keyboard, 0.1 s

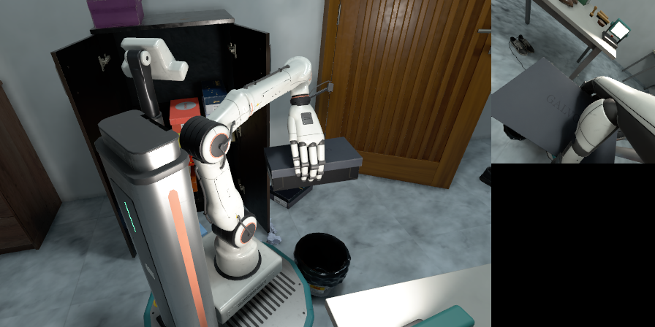R 188 576 864, -3 98 17, 16 17 -97, 136, tips 22 -26 169, 31 153 173, 5 150 178, -18 148 173, -40 149 145. Base. Camera 1315, -3 56 83, 100 5 0

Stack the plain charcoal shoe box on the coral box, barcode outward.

> f1
